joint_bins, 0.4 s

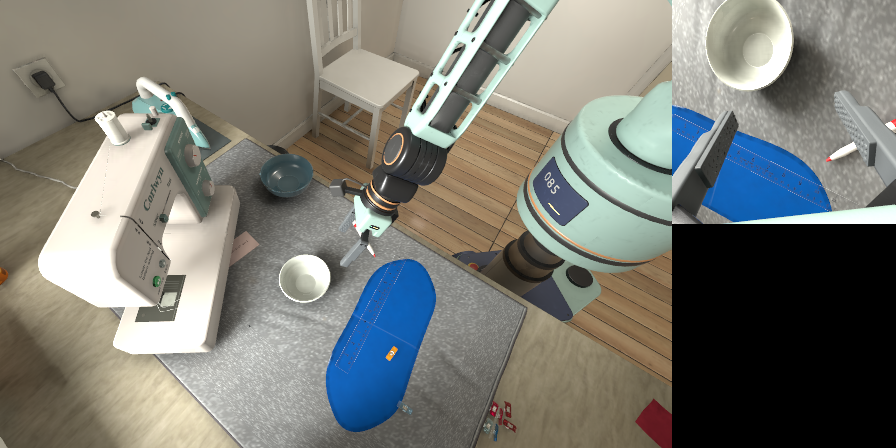R joints 8 54 19 101 93 -9 93, 675 79 117, 43 10 -90, -11 -98 -16, 80. Torso joints 206. Camera 754 388 658, -10 -55 -83, -99 14 3

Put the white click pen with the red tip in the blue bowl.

126 135 137 121 146 58 200 255 128
